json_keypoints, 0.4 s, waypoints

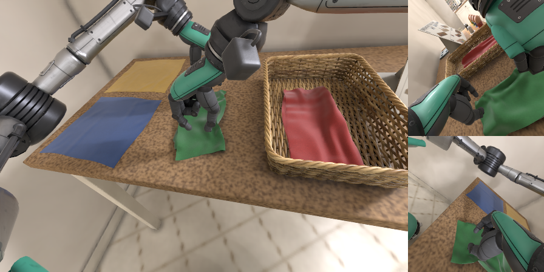R 452 162 862, -1 1 -100, -15 99 1, 14, tips 15 26 124, 15 67 125, 6 43 74, -10 40 66, -21 39 60. L 616 188 865, 0 1 -100, -15 99 1, 15, tips 15 -26 124, 15 -67 125, 6 -44 74, -10 -40 66, -21 -39 60. Base. Head 22 28. Camera 243 35 1094, 59 33 -74, 35 -93 -14
{"right": {"points": [452.7, 161.1, 982.2, 454.3, 145.4, 862.0, 449.3, 179.1, 862.4], "thumb": [15.1, 26.3, 124.2], "index": [15.4, 67.4, 125.2], "middle": [5.8, 43.4, 73.8], "ring": [-9.6, 40.4, 66.1], "little": [-21.3, 39.4, 59.7]}, "left": {"points": [616.1, 186.8, 985.3, 613.7, 205.4, 865.5, 619.0, 170.9, 865.1], "thumb": [14.9, -25.7, 124.1], "index": [15.0, -67.5, 125.4], "middle": [6.3, -43.7, 74.0], "ring": [-9.8, -40.3, 65.9], "little": [-21.3, -39.3, 59.6]}, "base": [0.0, 0.0, 0.000], "head": [0.386, 0.488]}

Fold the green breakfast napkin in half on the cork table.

{"right": {"points": [442.4, 180.3, 991.5, 444.3, 162.6, 871.5, 439.2, 197.1, 871.5], "thumb": [15.0, 26.0, 124.5], "index": [14.7, 68.2, 125.6], "middle": [6.2, 43.1, 73.6], "ring": [-9.6, 40.4, 66.2], "little": [-21.1, 39.4, 59.7]}, "left": {"points": [617.0, 209.9, 994.3, 614.3, 227.3, 874.3, 619.6, 192.6, 874.3], "thumb": [14.9, -25.6, 124.1], "index": [14.9, -67.1, 125.4], "middle": [6.2, -43.4, 73.5], "little": [-21.1, -39.3, 59.7]}}
